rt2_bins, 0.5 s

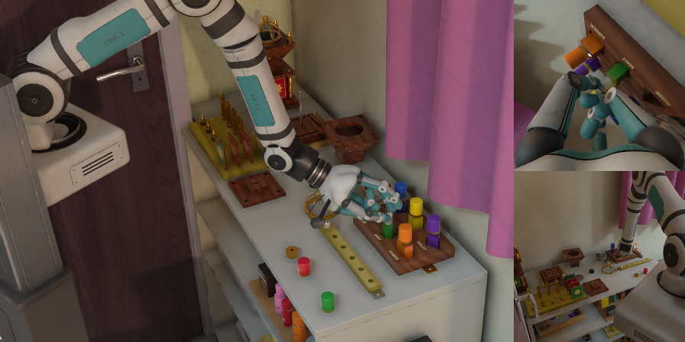R 514 -475 82, 38 -77 -52, 86 50 -12, 13, tips 0 -10 144, -22 7 87, -9 -14 111, -8 14 147, -39 -13 146. Base. Camera -594 -1286 1115, 57 61 -55, 69 -72 -8

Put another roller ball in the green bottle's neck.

0 128 128 128 128 128 128 214 128 117 130 128 128 128 128 128 128 123 137 130 128 128 128 128 128 128
